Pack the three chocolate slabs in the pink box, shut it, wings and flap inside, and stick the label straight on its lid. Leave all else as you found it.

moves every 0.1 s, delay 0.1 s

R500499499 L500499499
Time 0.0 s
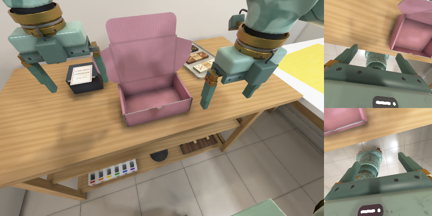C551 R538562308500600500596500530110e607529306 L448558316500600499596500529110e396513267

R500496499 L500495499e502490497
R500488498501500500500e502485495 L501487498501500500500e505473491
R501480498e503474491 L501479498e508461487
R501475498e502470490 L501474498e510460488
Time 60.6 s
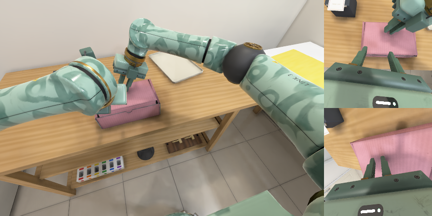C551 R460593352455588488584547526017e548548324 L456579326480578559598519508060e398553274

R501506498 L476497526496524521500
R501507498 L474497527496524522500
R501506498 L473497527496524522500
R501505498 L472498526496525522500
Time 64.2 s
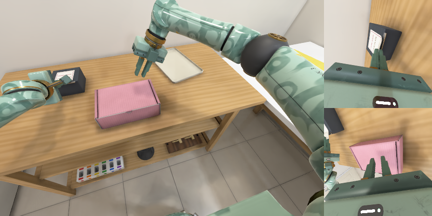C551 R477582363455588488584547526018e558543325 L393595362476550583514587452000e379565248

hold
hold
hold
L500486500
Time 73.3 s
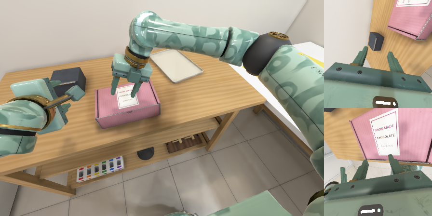C551 R469581338455588488584547527060e564540325 L427571321472550582515587452060e379565248

R550478507
R551479507
R550481508
R543484507
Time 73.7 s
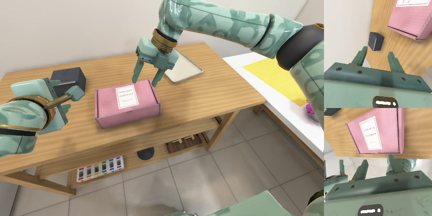C551 R489572341455588488584547527060e582536321 L427571321472550582515587452060e379565248

R533487504
R518493502
hold
hold
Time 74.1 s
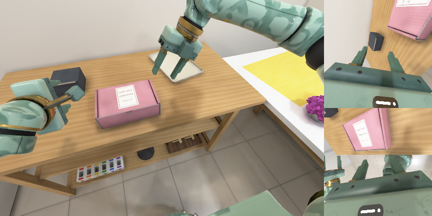C551 R500567342455588487584547527060e588535319 L427571321472550582515587452060e379565248

hold
hold
hold
hold
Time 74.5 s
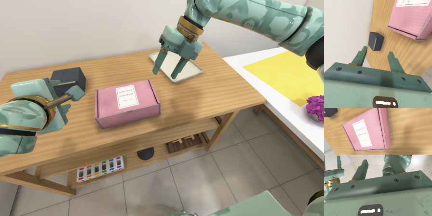C551 R501568342455588487584547527060e588535319 L427571321472550582515587452060e379565248

hold
hold
hold
hold
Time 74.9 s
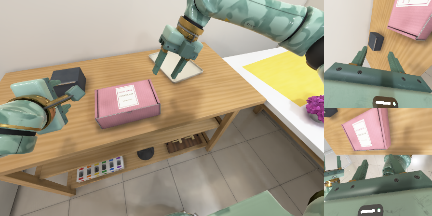C551 R501568343455588487584547527060e588535319 L427571321472550582515587452060e379565248

done
